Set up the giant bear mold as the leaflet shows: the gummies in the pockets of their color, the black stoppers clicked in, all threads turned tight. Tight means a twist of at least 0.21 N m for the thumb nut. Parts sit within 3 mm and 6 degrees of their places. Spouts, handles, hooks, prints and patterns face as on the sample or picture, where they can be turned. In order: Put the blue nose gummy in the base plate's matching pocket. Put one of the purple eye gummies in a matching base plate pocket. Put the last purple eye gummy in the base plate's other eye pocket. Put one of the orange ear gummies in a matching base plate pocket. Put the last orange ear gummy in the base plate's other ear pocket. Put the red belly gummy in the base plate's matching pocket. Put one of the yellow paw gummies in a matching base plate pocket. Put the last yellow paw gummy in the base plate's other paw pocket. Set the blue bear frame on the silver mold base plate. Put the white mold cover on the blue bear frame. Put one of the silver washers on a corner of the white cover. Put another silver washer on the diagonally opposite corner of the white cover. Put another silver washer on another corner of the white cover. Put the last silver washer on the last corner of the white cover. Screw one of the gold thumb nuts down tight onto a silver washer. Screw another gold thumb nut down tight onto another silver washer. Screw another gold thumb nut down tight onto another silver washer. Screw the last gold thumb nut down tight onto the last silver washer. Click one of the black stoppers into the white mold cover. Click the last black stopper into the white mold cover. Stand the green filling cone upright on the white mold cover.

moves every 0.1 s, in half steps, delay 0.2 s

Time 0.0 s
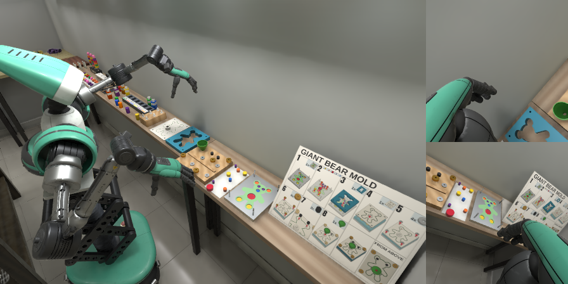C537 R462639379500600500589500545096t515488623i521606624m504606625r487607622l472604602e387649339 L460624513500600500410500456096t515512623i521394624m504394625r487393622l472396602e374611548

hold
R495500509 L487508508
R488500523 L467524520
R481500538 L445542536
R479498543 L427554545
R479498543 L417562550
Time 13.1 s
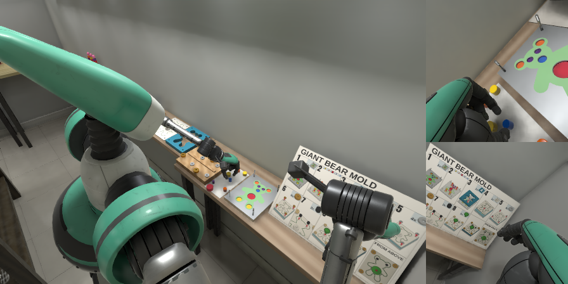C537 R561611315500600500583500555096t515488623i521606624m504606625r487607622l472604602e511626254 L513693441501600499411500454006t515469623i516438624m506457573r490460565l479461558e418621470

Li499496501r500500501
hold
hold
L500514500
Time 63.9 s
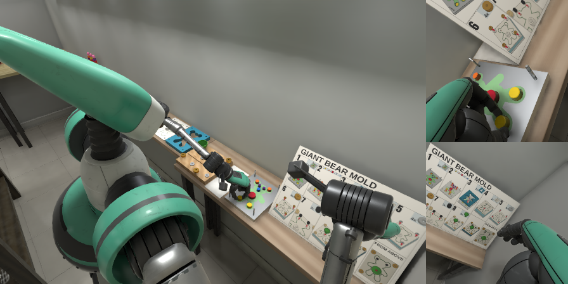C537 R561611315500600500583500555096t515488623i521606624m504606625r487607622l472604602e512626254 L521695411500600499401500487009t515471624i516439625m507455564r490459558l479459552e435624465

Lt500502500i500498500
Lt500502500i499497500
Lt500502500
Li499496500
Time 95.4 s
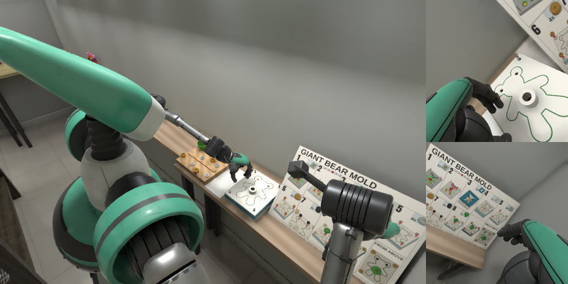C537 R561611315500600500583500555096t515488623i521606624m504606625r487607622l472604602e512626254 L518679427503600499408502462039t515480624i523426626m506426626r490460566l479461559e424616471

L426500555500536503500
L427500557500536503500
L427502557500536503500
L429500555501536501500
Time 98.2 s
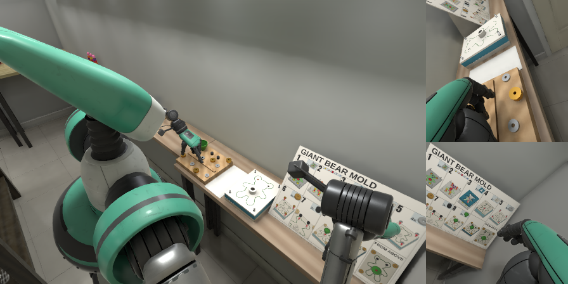C537 R561611315500600500583500555096t515488623i521606624m504606625r487607622l472604602e512626254 L468686466501600500415501552069t515512623i515398625m506456575r490460566l479461559e374604465

L500510500t500489501i500511500
L500512500t500487501i500510496
L500512500i500510489
L500512500i501512483
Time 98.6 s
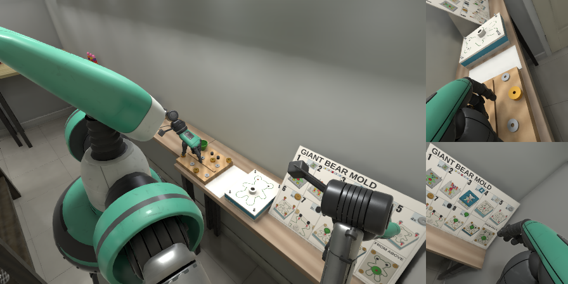C537 R561611315500600500583500555096t515488623i521606624m504606625r487607622l472604602e512626254 L468687466501600500415501552054t515502625i515410625m506456574r490460566l479461559e375604465

L500512500t500499497i501511486
L500512500t500496493i501510492
L499512499t500491486i501508498
L499512499t500489484i500504500
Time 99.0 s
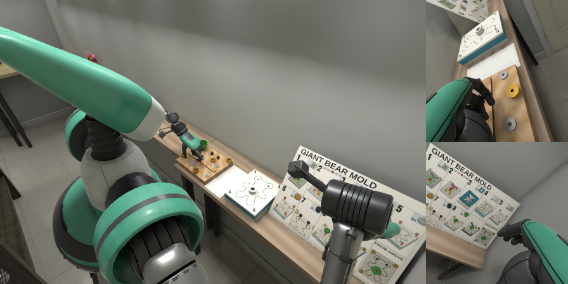C537 R561611315500600500583500555096t515488623i521606624m504606625r487607622l472604602e512626254 L468689466501600500415501552041t516496624i516423608m506456574r490460566l479461559e376605466

L500512500t500489487i500503500
L501512501t501490494
L500510500t500497500i500502500
L500506500t500499500i501505499m500500499r500500499l500500499
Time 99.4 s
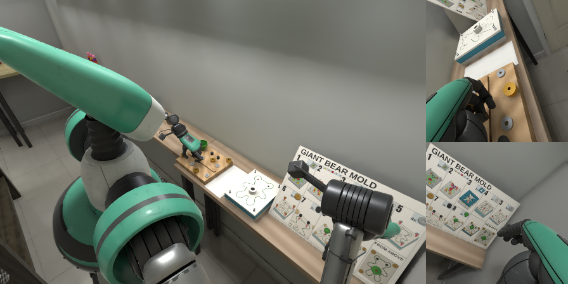C537 R561611315500600500583500555096t515488623i521606624m504606625r487607622l472604602e512626254 L468692466501600500415501552025t516483608i517429608m506456574r490460566l479461559e377605466

Lt500498499i500501500m500501500r500500501l500500501
Lt501496499i500499500l500500501
Lt501499499i500499500m500500501r500500501
Lt501498500i500499500
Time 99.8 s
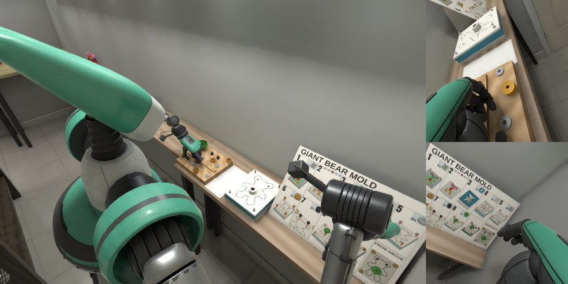C537 R561611315500600500583500555096t515488623i521606624m504606625r487607622l472604602e512626254 L468693466501600500415501552019t516479607i517432607m506457574r490460566l479461560e377606467

L499508499l500500499
L497526500t500498500
L497530500t500496500i500505500
L500518500t500495500
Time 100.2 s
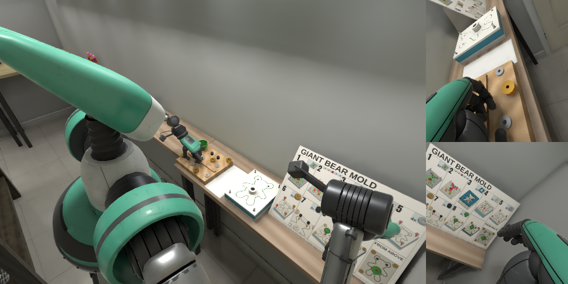C537 R561611315500600500583500555096t515488623i521606624m504606625r487607622l472604602e512626254 L468694466501600500415501552017t517476607i517431608m506457574r490460566l479461560e378606467

hold
Li500505500
Lt500498500i500505500
Lt500498500
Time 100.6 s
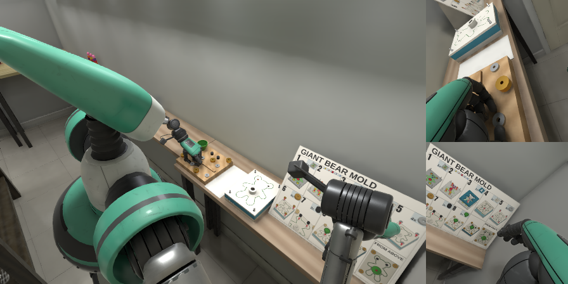C537 R561611315500600500583500555096t515488623i521606624m504606625r487607622l472604602e512626254 L468698466501600500415501552011t517472607i517435608m506457574r490460566l479461559e379607467

Lt500497500i501505500
Lt500500499i500501499
Lt500499499i500502499m500500497r500500498l500500498
Lt501497498i501503498r500500497
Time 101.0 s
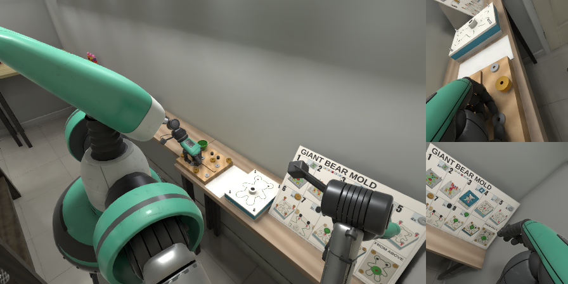C537 R561611315500600500583500555096t515488623i521606624m504606625r487607622l472604602e512626254 L468697466501600500415501552007t517470607i518439608m506457574r490460566l479461559e378607467

L500494500m500500497l501500497
L500484500m500500497r500500497l501499498
L510466496i500504499m500500497
L526448487l500499499
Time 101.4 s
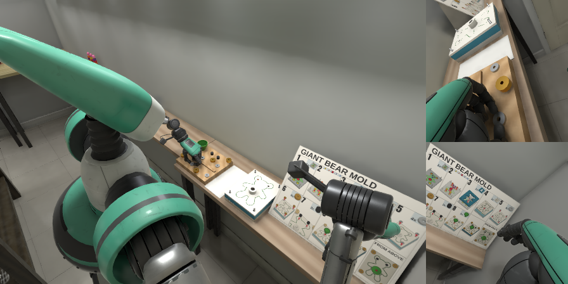C537 R561611315500600500583500555096t515488623i521606624m504606625r487607622l472604602e512626254 L468697466501600500415501552007t518470607i519439608m506456571r490460563l479461557e378606467

L551446476r499499498
L573464465e548500521
L589484458
L596494457
